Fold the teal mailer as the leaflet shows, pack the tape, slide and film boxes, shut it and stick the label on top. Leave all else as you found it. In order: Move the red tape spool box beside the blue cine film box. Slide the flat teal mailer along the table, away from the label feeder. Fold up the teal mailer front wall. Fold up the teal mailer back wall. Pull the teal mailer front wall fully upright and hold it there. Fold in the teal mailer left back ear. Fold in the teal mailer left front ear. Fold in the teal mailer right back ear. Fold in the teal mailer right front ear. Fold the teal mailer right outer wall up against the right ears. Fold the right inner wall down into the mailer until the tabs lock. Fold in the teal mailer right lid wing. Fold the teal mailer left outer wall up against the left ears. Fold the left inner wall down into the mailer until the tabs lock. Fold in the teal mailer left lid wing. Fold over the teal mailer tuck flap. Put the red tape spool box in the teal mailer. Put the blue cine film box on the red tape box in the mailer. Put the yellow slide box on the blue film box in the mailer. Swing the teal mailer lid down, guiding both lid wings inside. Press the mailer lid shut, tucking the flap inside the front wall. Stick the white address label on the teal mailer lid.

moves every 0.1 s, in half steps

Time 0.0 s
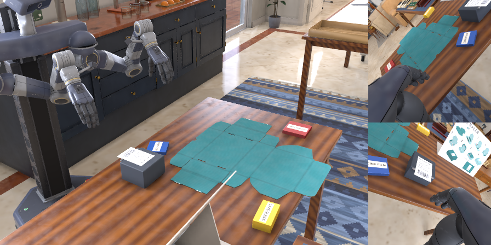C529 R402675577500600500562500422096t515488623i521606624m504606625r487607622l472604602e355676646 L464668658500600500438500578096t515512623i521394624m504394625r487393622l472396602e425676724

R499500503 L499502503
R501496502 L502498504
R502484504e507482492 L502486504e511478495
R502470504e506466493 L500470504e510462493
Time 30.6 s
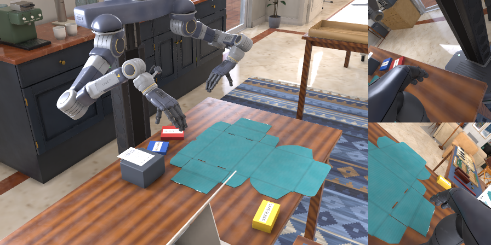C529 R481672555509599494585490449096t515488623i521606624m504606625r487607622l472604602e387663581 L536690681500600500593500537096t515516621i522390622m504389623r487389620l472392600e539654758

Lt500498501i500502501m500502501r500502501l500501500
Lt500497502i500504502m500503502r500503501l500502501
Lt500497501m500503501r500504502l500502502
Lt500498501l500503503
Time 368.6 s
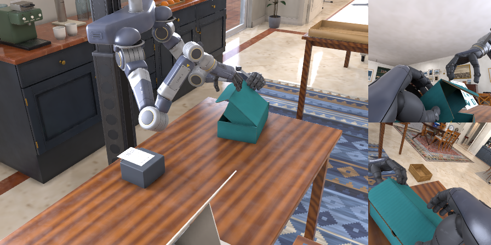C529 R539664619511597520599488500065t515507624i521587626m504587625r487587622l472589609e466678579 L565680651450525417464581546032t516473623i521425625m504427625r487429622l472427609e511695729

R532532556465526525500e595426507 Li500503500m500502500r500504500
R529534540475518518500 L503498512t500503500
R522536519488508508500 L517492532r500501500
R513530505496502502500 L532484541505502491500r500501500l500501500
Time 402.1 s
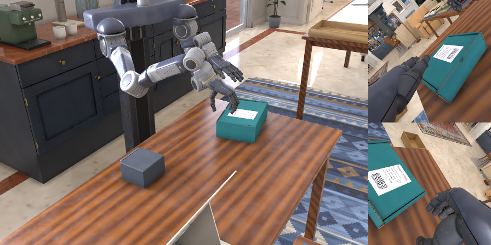C529 R531673587498600500600502500050t515515624i521580626m504580625r488580621l473582609e443656612 L539682670516597481438524575030t555396575i527357597m504347601r482355597l460377585e516707736

hold
hold
hold
hold
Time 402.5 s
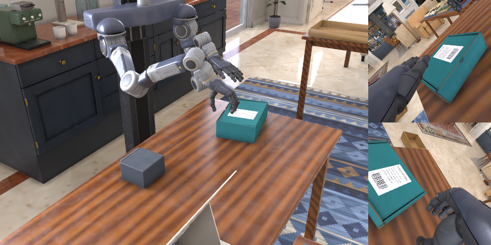C529 R531673587498600500600502500050t515515624i521580626m504580625r488580621l473582609e443656612 L539682670516597481438524575030t555396575i527357597m504347601r482355597l460377585e516707736

hold
hold
hold
hold
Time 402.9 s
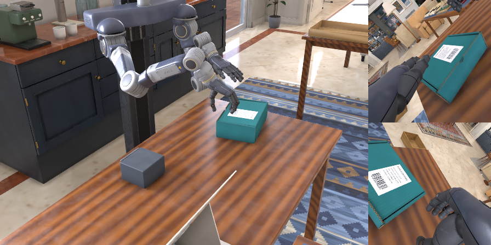C529 R531673587498600500600502500050t515515624i521580626m504580625r488580621l473582609e443656612 L539682670516597481438524575030t555396575i527357597m504347601r482355597l460377585e516707736

done
